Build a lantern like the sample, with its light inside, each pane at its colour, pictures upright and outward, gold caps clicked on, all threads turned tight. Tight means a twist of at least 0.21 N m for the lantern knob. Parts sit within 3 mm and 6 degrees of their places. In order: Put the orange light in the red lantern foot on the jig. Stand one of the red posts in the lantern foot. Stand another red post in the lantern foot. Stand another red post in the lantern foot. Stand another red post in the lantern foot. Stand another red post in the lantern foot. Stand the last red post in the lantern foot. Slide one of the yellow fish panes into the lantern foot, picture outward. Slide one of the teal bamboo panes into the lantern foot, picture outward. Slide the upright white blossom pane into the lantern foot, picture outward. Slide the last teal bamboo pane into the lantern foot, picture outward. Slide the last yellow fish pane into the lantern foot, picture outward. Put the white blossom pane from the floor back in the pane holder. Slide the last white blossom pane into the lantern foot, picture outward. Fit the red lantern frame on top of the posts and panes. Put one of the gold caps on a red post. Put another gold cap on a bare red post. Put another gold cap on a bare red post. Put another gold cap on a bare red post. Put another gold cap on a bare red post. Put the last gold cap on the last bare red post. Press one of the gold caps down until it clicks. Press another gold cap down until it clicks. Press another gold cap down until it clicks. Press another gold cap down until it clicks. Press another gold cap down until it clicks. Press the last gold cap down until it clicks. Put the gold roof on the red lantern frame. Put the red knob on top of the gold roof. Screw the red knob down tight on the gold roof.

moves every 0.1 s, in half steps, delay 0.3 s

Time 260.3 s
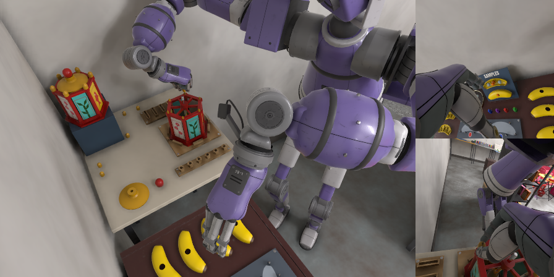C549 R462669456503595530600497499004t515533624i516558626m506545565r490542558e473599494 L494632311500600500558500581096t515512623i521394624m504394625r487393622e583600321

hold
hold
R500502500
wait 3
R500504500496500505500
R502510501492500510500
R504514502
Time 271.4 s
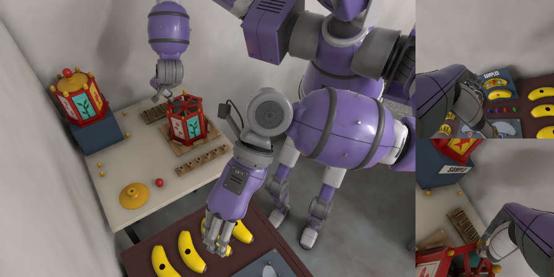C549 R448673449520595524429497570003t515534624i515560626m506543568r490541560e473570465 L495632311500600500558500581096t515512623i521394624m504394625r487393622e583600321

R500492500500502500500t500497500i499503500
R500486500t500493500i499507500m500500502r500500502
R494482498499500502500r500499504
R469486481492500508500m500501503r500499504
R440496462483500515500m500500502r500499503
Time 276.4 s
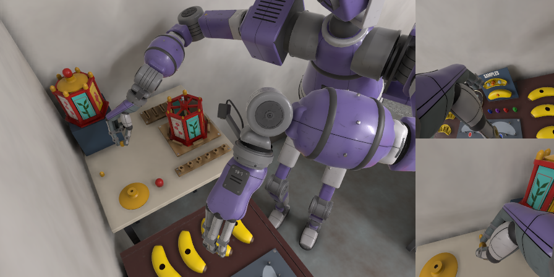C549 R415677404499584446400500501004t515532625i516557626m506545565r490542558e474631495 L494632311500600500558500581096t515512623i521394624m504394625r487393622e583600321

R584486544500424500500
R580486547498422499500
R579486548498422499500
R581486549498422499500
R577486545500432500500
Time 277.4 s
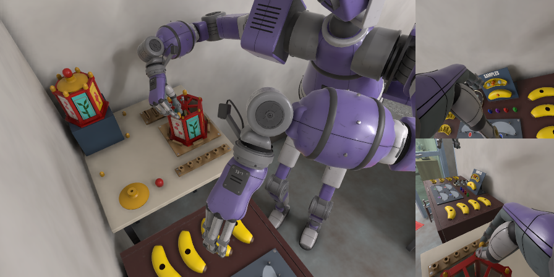C549 R459669424549585480468496405004t515532625i516557626m506545565r490542558e493642508 L495632311500600500558500581096t515512623i521394624m504394625r487393622e583600321

hold
R499506497511500494500t502509497i501493497
R499514493517500490500
R499518493514500493500
R501518498
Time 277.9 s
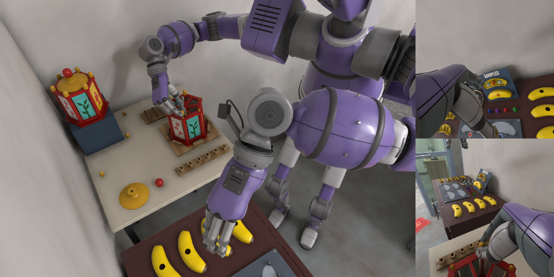C549 R461669426551584483472497404004t515532625i516557626m506545565r490542558e493642508 L495632311500600500558500581096t515512623i521394624m504394625r487393622e583600321

R502510501
R500504500
hold
hold
Rt500506499i501494499
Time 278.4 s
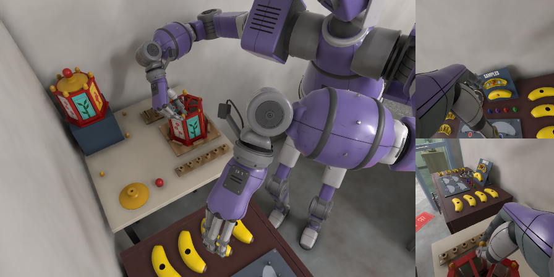C549 R461673425555583490472507404004t516532624i516557626m506545565r490542558e490639507 L495632311500600500558500581096t515512623i521394624m504394625r487393622e583600321

R500500500500498500500t500502500i500498500
Rt500499500i500501500
R500500500
R500496500t500498499i500502499
R500492500500502500500t500498500i499503500
R500486500t500494500i499508500m500500502r500500501
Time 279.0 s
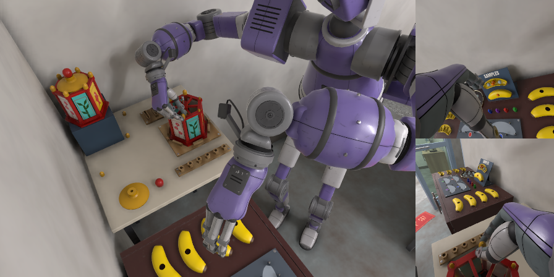C549 R461673425555583490473507404005t516531625i516558626m506545565r490542558e489639507 L495632311500600500558500581096t515512623i521394624m504394625r487393622e583600321

R497480503500504500500t500494500i499509500m500499505r500499504
R480478518499518502500t500496500m500500504r500499505e516500513
R463484532500536504500t500499500m500499506r500499505
R454494543501556507500m500499504r500499504
R450502546503568508500m500499504r500499503
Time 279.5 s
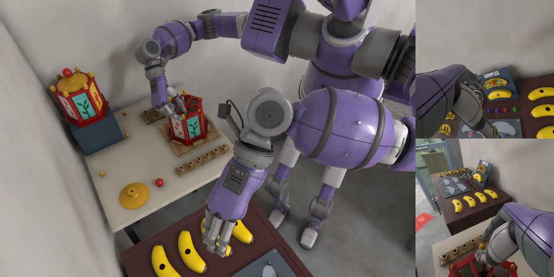C549 R460670425555583489471507405014t516526624i515565626m506545567r490542559e489639507 L495632311500600500558500581096t515512623i521394624m504394625r487393622e583600321

R448510546505576509500
R450510542505574509500
R448510541506576507500
R450510537508576506500
R445512529508578506500
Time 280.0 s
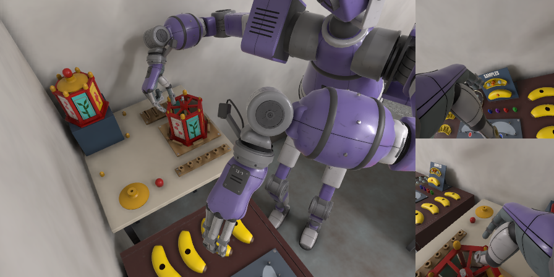C549 R448669435538586467428506431016t515525624i515569626m507543573r490540565e503643514 L495632311500600500558500581096t515512623i521394624m504394625r487393622e583600321

R441512517509576504500m500500501
R438512504510576502500
R437512495510576502500
R436510488510578502500
R437510485509576499500
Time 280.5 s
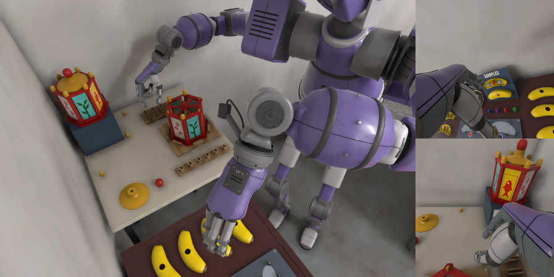C549 R434672443508590457401504489016t515525624i515569626m507543573r490540566e508643516 L495632311500600500558500581096t515512623i521394624m504394625r487393622e583600321

R437512485510574498500e388438436
R437516485510574496500
R439530485509568495500
R446550490506554496500
R467576497504532500500
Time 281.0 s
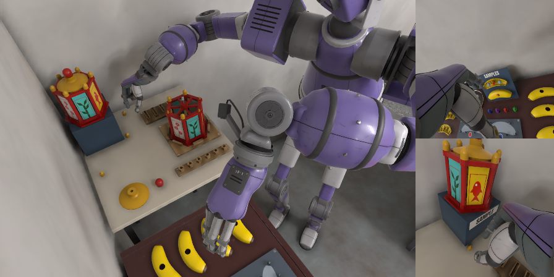C549 R414675442480593470421502561016t515525624i515569626m507543574r490540566e485637504 L495632311500600500558500581096t515512623i521394624m504394625r487393622e583600321

R487596501
R497590501e472474438
R500570500e483496454 Le499502502
R503538499
hold
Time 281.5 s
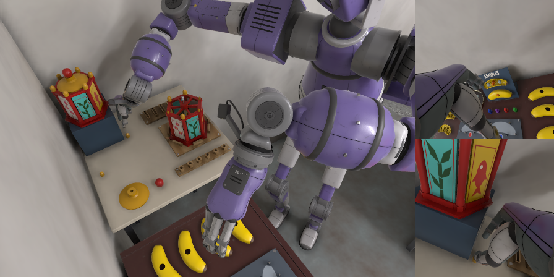C549 R402692440473595485451500587016t515525624i515569626m507543574r490540566e464611480 L495632311500600500558500581096t515512623i521394624m504394625r487393622e583600321

hold
R500500500
R500504500t499503500i500496500
R501514498t499505500i500494500
R501524498t500505500
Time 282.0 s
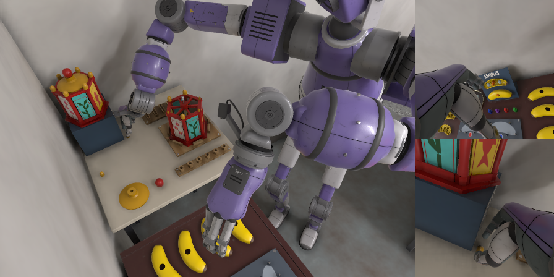C549 R402701440473595485451500587016t515525624i515569626m507543574r490540566e461610474 L495632311500600500558500581096t515512623i521394624m504394625r487393622e583600321

R501526498t500504500i501494500
R500520500t500504500i501494500
R500512500t500504500i501494500
Rt500504500i501494500
Rt500501500i500497499
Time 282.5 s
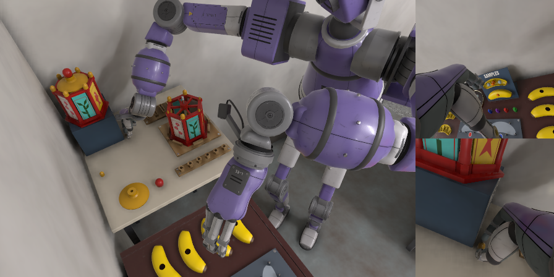C549 R403706440473595485450500587008t515530624i515563626m507543574r490540566e460611470 L495632311500600500558500581096t515512623i521394624m504394625r487393622e583600321

Rt501506498i501493497m500500498r500501499
R500500500t501507498i501492497m500500497r500500497
R500490500t501509498i501492498m500500497
R500474500t501506499i501495499m500500497r500500497
R502444501m500500497r500500497
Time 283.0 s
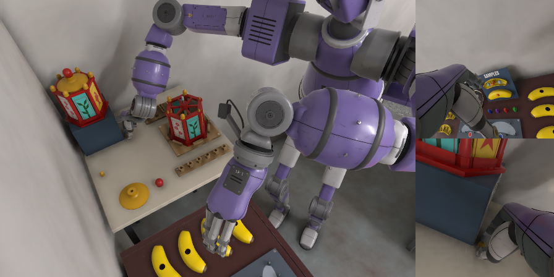C549 R403707440473595485450500587004t515532625i516558626m507543574r490540565e460611469 L495632311500600500558500581096t515512623i521394624m504394625r487393622e583600321

R506420502m500500497r500501498
R513404505
R521400507498494499500e545568590
R528418510499466497500e565606592
R536438517502440501500t501507498i501493498m500501499r500501499e586616590
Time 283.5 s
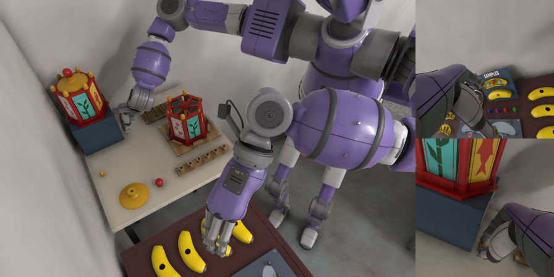C549 R403696440473595485451500587003t515532625i516558626m507543569r490540561e463611478 L494632311500600500558500581096t515512623i521394624m504394625r487393622e583600321

R545460527503428503500m500501498e600600583
R551468528501422503500t501508497i501492497r500501498
R557480524501424503500t501508498m500500498
R562486517501422503500r500500498
R563490505501424503500m500500498e578510541
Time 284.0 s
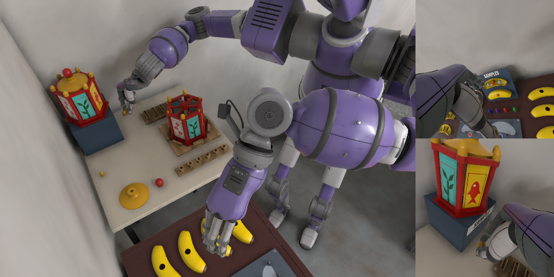C549 R412676443481595476422501563003t515533625i516558626m507544567r490542560e482635502 L494632311500600500558500581096t515512623i521394624m504394625r487393622e583600321

R563490494501424503500
R560490482499424502500
R557490472500424500500
R553492466500424500500
R551492461500426500500
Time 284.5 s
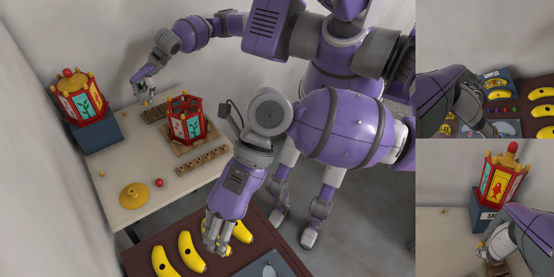C549 R429672445499595470400498497004t515532625i516557625m507544565r490542558e505643515 L495632311500600500558500581096t515512623i521394624m504394625r487393622e583600321

R549492460500442500500
R542492466500462500500
R526496480498480499500t501507498i501494498
R509500493t501505499i501495499m500500501r500500501
Rm500500502r500500502
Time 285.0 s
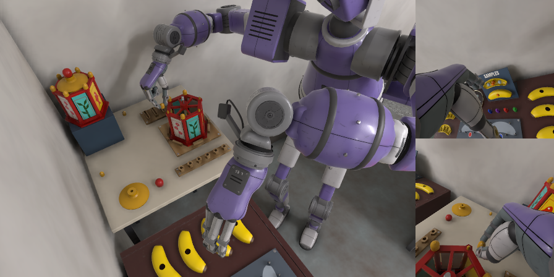C549 R443670437515596475420497440004t515532625i516557625m507544564r490542557e506640516 L495632311500600500558500581096t515512623i521394624m504394625r487393622e583600321

Ri500495499m500500503
R500500500501500498500
R499506497504500500500
R497512497506500500500
R499516497504500500500
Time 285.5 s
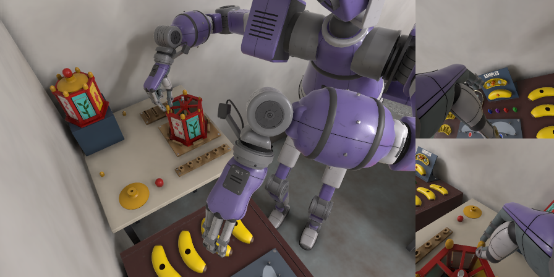C549 R448669434518595476428497430004t515532625i516558626m507544566r490542559e505640516 L494632311500600500558500581096t515512623i521394624m504394625r487393622e583600321

R498518499
hold
R499504502
hold
hold
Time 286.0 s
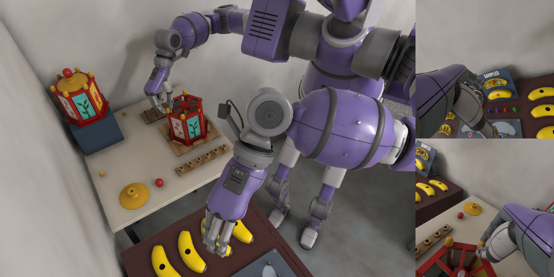C549 R447672433519596479428499430004t515532625i516558626m507544567r490542559e504640515 L495632311500600500558500581096t515512623i521394624m504394625r487393622e583600321

Rt500504499i501496499r500499501
R500500500500498500500t500501500i500499500r500500501
Rt500499500i500501500r500501500
Rt500499500i500501500r500501499
R500496500t500498500i500502500
